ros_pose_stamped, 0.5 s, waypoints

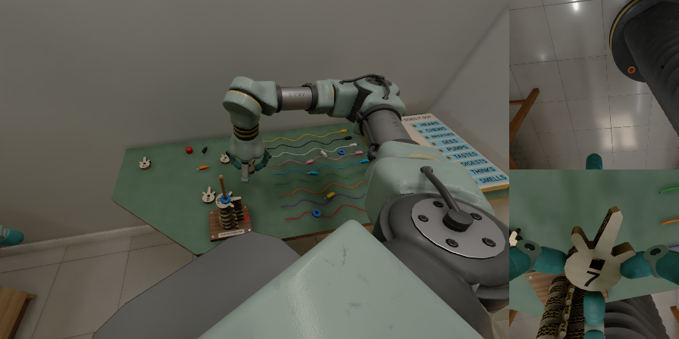R 415 -243 122, -1 1 -100, -94 -35 1, 37, tips 0 -31 134, 24 16 133, -17 10 130. L 348 240 340, 0 0 -100, 0 -100 0, 142, tips 0 82 147, 71 -41 147, -71 -41 147. Base. Head -34 50. Camera 89 -43 598, 53 -36 -77, -56 -83 0
right_pose: {position: {x: 0.4154, y: -0.2432, z: 0.1217}, orientation: {x: 0.823, y: -0.568, z: -0.007, w: 0.000}}
right_gripper: {position: 0.0371}
right_thumb: {thumb_x: 0.0000, thumb_y: -0.0312, thumb_z: 0.1340}
right_index: {index_x: 0.0236, index_y: 0.0160, index_z: 0.1332}
right_middle: {middle_x: -0.0172, middle_y: 0.0101, middle_z: 0.1302}
left_pose: {position: {x: 0.3480, y: 0.2404, z: 0.3395}, orientation: {x: 1.000, y: 0.000, z: 0.000, w: 0.000}}
left_gripper: {position: 0.1421}
left_thumb: {thumb_x: 0.0000, thumb_y: 0.0820, thumb_z: 0.1466}
left_index: {index_x: 0.0711, index_y: -0.0410, index_z: 0.1465}
left_middle: {middle_x: -0.0711, middle_y: -0.0410, middle_z: 0.1465}
base: {forward: 0.0000, left: 0.0000, turn_left: 0.000}
head: {pan: -0.599, tilt: 0.877}

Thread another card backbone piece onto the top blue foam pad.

right_pose: {position: {x: 0.4064, y: -0.2206, z: 0.2208}, orientation: {x: 0.696, y: -0.718, z: -0.010, w: 0.006}}
right_gripper: {position: 0.0222}
right_thumb: {thumb_x: 0.0000, thumb_y: -0.0252, thumb_z: 0.1314}
right_index: {index_x: 0.0185, index_y: 0.0073, index_z: 0.1301}
right_middle: {middle_x: -0.0174, middle_y: 0.0102, middle_z: 0.1297}
left_pose: {position: {x: 0.3481, y: 0.2406, z: 0.3394}, orientation: {x: 1.000, y: 0.000, z: 0.000, w: 0.000}}
base: {forward: 0.0001, left: 0.0001, turn_left: 0.000}
